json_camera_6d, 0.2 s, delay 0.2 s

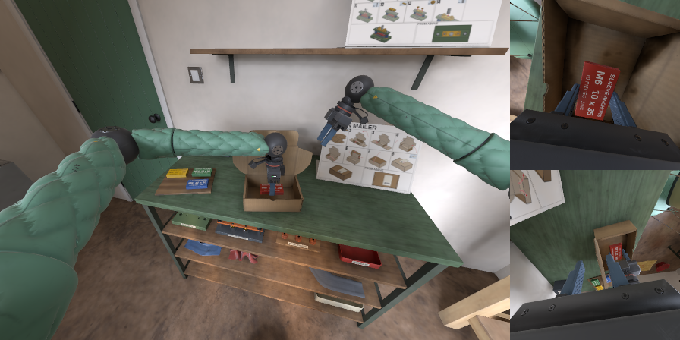R 277 -123 699, -41 76 51, -3 55 -83, 41. L 73 77 740, 0 81 58, 2 -58 81, 54. Base. Head 3 35. Camera 561, 0 -81 -58
{"right": {"position": [0.277, -0.123, 0.699], "rotation": [0.914, 0.351, 0.204, -0.026, 0.552, -0.834], "gripper": 0.041}, "left": {"position": [0.073, 0.077, 0.740], "rotation": [-1.000, -0.012, 0.014, 0.018, -0.583, 0.812], "gripper": 0.054}, "base": [0.000, 0.000, 0.000], "head": [0.046, 0.612]}

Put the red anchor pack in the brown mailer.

{"right": {"position": [0.277, -0.123, 0.699], "rotation": [0.915, 0.350, 0.203, -0.026, 0.551, -0.834], "gripper": 0.041}, "left": {"position": [0.072, 0.115, 0.768], "rotation": [-1.000, -0.011, 0.014, 0.018, -0.585, 0.811], "gripper": 0.050}, "base": [0.000, 0.000, 0.000], "head": [0.043, 0.612]}
